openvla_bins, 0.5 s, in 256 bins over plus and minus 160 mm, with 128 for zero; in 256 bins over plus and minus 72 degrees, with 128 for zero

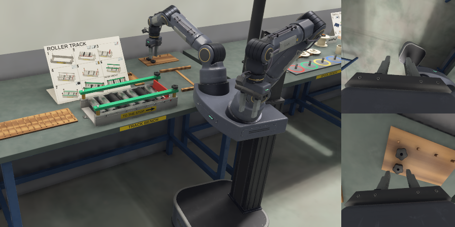R -111 -374 2521, -6 87 49, 58 -37 72, 44. L 270 -8 1365, -6 87 50, -68 -40 62, 43. Base. Camera 981, 6 -87 -49

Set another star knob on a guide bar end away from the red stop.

127 140 136 128 128 128 101 128 128 128 128 128 128 100 128 128 128
